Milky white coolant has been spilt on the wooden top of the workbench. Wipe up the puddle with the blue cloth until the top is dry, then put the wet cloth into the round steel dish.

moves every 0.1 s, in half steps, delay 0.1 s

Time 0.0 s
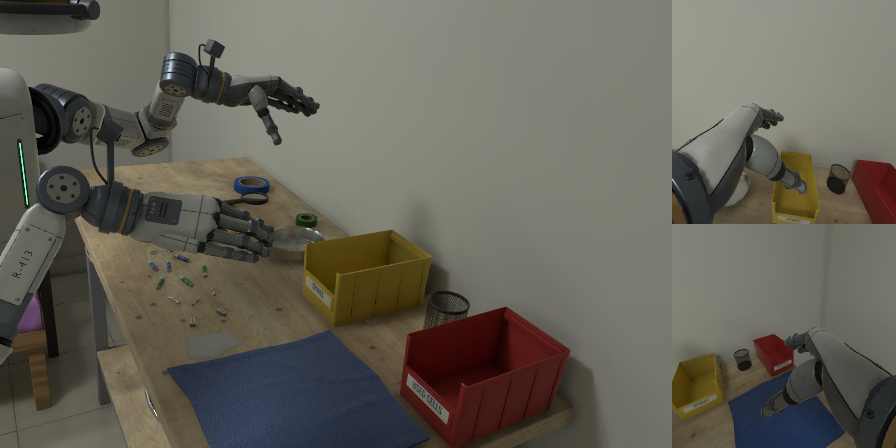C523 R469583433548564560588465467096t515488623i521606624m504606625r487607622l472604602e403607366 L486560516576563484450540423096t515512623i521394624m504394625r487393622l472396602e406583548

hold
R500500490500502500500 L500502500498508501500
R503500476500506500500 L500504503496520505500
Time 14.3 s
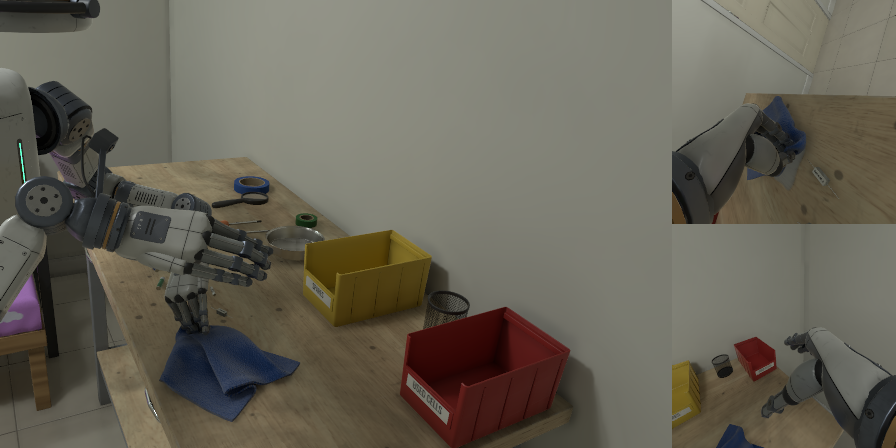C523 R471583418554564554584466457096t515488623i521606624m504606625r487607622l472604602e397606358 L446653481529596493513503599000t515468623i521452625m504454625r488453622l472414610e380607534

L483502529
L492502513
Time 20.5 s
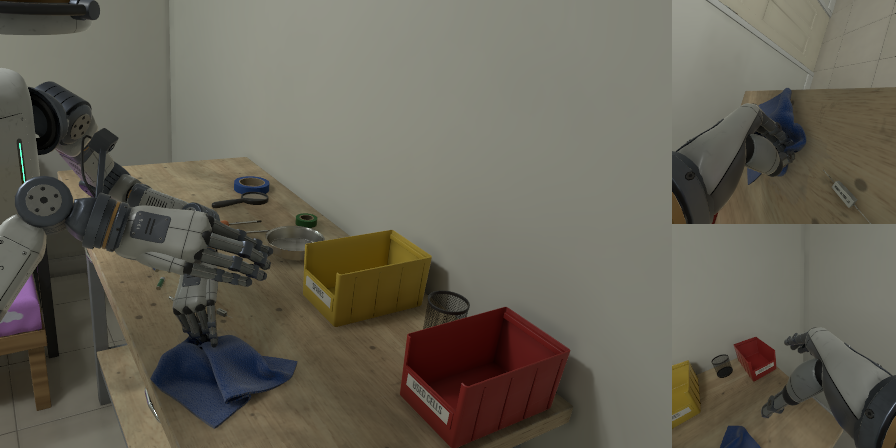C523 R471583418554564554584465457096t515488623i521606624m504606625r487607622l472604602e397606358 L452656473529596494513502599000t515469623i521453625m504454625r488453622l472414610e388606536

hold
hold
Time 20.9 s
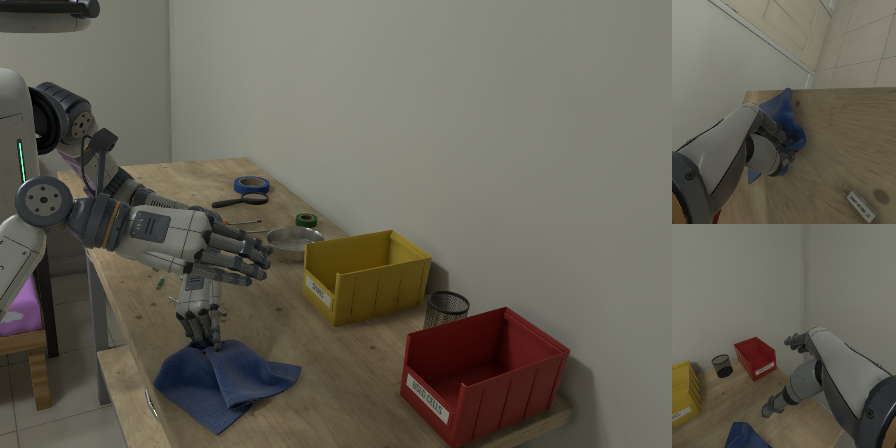C523 R471583418554564554584465457096t515488623i521606624m504606625r487607622l472604602e397606358 L454656471529596494513503599000t515469623i521453625m504454625r488453622l472414610e391608534

L500488500
L499472498
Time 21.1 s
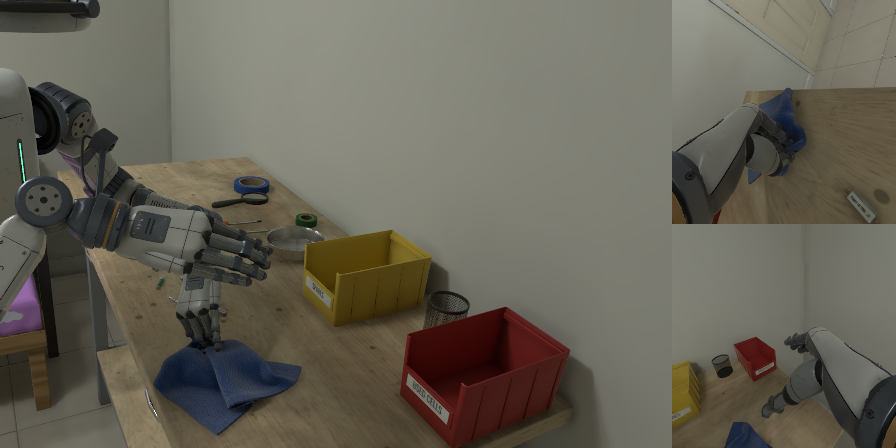C523 R471583418554564554584465457096t515488623i521606624m504606625r487607622l472604602e397606358 L454655471529596494513503599000t515469623i521453625m504454625r488453622l472414610e391608534

L499448496
L500426497
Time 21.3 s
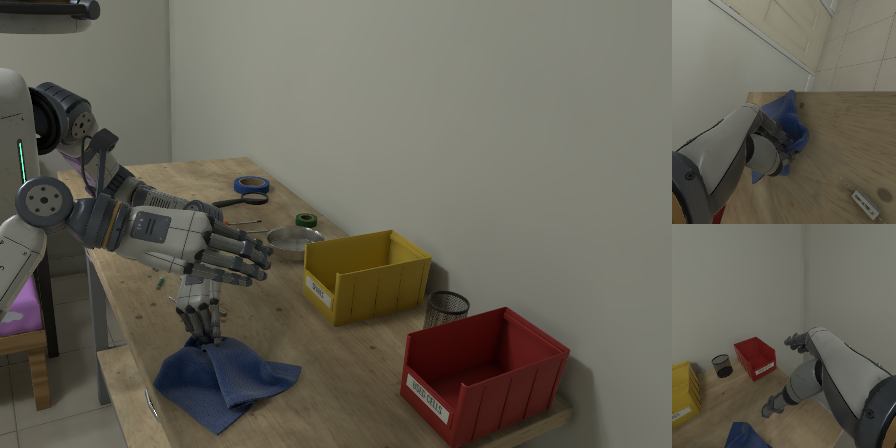C523 R471583418554564554584466457096t515488623i521606624m504606625r487607622l472604602e397606358 L454650470529596494513503599000t515468623i521453625m504454625r488453622l472414610e392607535

L503410498
L502398496498500501500
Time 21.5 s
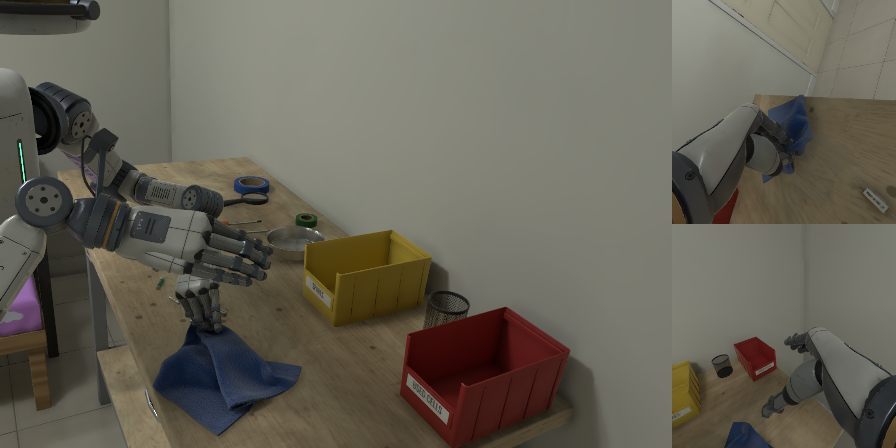C523 R471583418554564554584465457096t515488623i521606624m504606625r487607622l472604602e397606358 L454640470529595494513503599000t515468623i521453625m504454625r488453622l472414610e395604537

L502392496e544476513
L502392496e551474510
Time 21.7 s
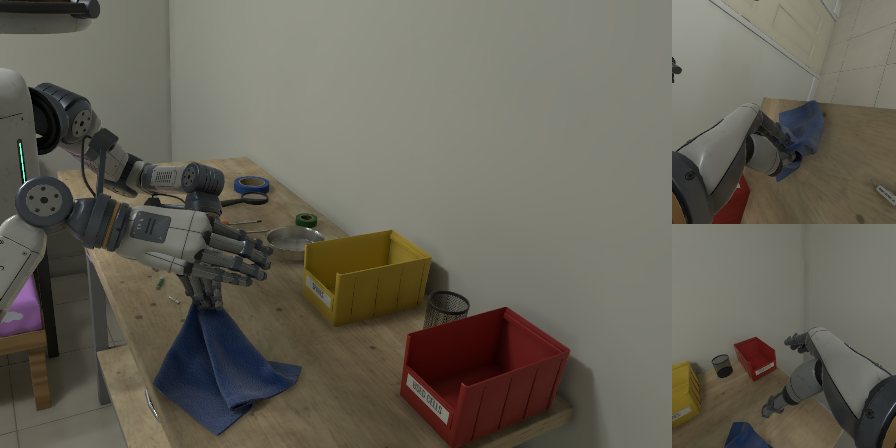C523 R471583418554564554584466457096t515488623i521606624m504606625r487607622l472604602e397606358 L454631470529596493512504599000t515468623i521452625m504454625r488453622l472414610e397603538

L503394498e557468509
L503392500
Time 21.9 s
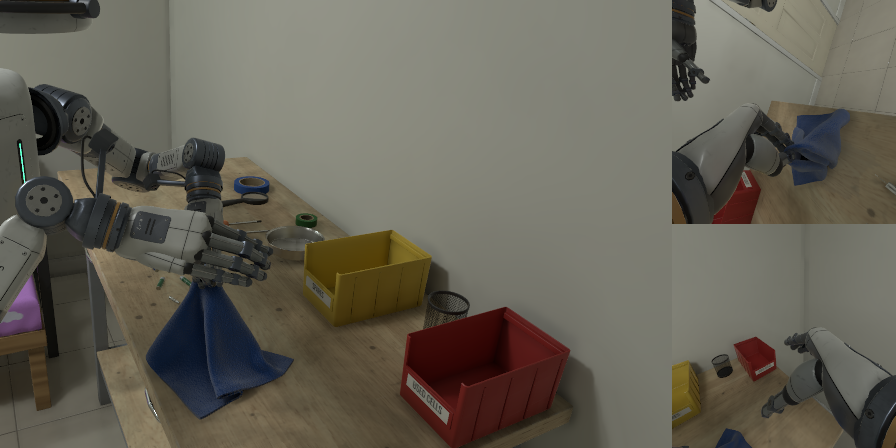C523 R471583418554564554584466457096t515488623i521606624m504606625r487607622l472604602e397606358 L454619469529596493512504599000t515468623i521452625m504454625r488453622l472414610e403600539

L504400517500498500500
L507410534500494500500
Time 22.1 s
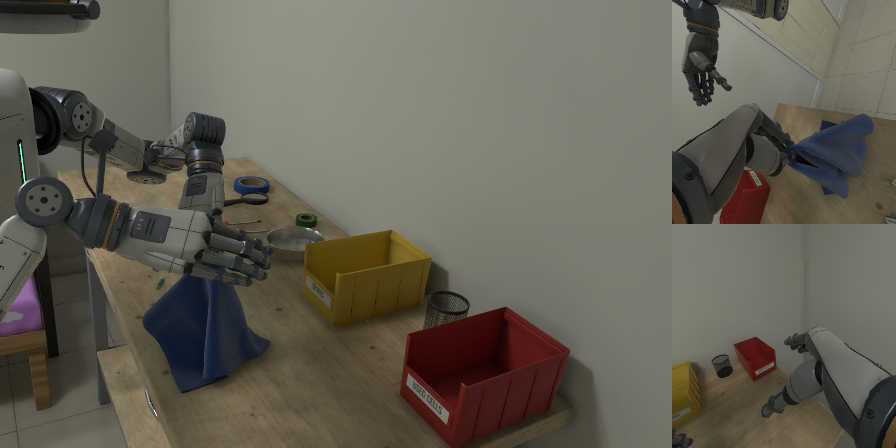C523 R471583418554564554584465457096t515488623i521606624m504606625r487607622l472604602e397606358 L455605471529595493512504599000t515468623i521452625m504454625r488453622l472414610e411593541

L511432554500484500500
L511458568500472500500
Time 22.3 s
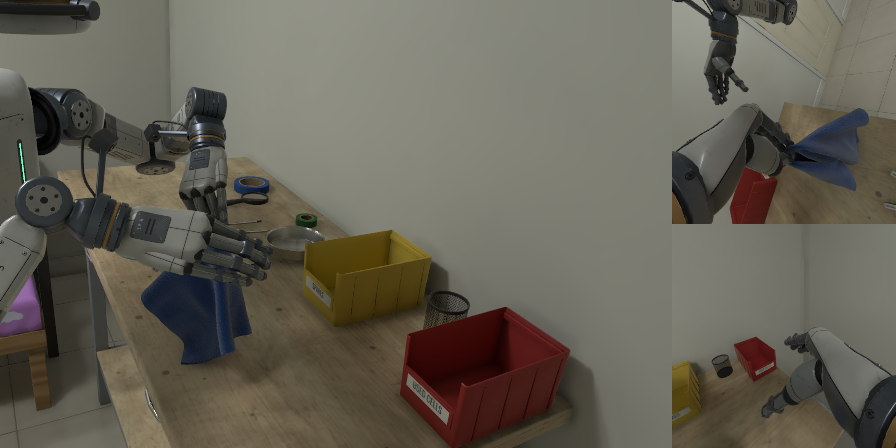C523 R471583418554564554584465457096t515488623i521606624m504606625r487607622l472604602e397606358 L456598474529595494509504600000t515468623i521453625m504454625r488453622l472414610e412591542

L512478584500464500500
L515490595502462499500
